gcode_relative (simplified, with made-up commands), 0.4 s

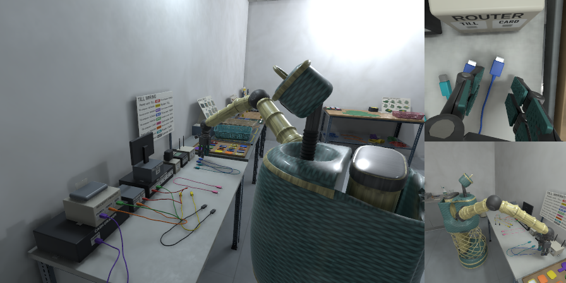R 899 -515 854, 9 0 -100, 0 -100 0, 47. Base. Camera -106 699 1474, 58 -76 -31, -79 -61 2

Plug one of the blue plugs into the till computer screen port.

G91 G1 X0.0 Y2.6 Z-10.7 A-0.6 B-0.3 C-1.0 S37.3
